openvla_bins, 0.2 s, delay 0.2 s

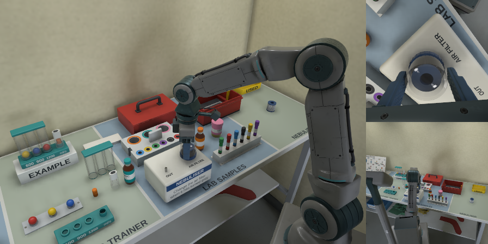R 11 90 940, -1 82 57, -2 57 -82, 61. Camera 736, 1 -82 -57

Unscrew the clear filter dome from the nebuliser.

129 127 129 127 196 176 142
